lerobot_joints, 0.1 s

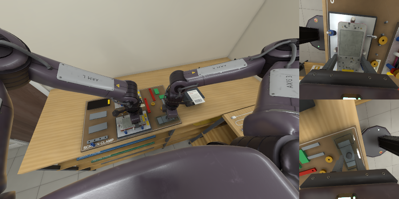R joints 105 52 -124 124 -66 -5 81, 368 -209 63, 0 0 -100, -98 20 0, 34. L joints 112 -1 -131 103 -47 13 -79, 399 -11 55, 0 1 -100, 100 1 0, 74. Torso joints 775. Base. Camera 127 -22 626, 57 -16 -81, -27 -96 0
{"right_j1.pos": 104.6, "right_j2.pos": 51.7, "right_j3.pos": -124.1, "right_j4.pos": 124.2, "right_j5.pos": -66.1, "right_j6.pos": -5.1, "right_j7.pos": 80.6, "right_grip.pos": 31, "left_j1.pos": 112.2, "left_j2.pos": -0.9, "left_j3.pos": -130.5, "left_j4.pos": 103.0, "left_j5.pos": -46.5, "left_j6.pos": 13.3, "left_j7.pos": -78.5, "left_grip.pos": 67, "t1.pos": 774.8, "forward.pos": 0.0, "left.pos": 0.0, "turn_left.pos": 0.0}

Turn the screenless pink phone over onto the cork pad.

{"right_j1.pos": 104.6, "right_j2.pos": 51.7, "right_j3.pos": -124.2, "right_j4.pos": 124.3, "right_j5.pos": -66.1, "right_j6.pos": -5.1, "right_j7.pos": 80.6, "right_grip.pos": 31, "left_j1.pos": 111.6, "left_j2.pos": -1.3, "left_j3.pos": -130.8, "left_j4.pos": 102.5, "left_j5.pos": -46.3, "left_j6.pos": 12.9, "left_j7.pos": -78.7, "left_grip.pos": 59, "t1.pos": 774.9, "forward.pos": 0.0, "left.pos": 0.0, "turn_left.pos": 0.0}
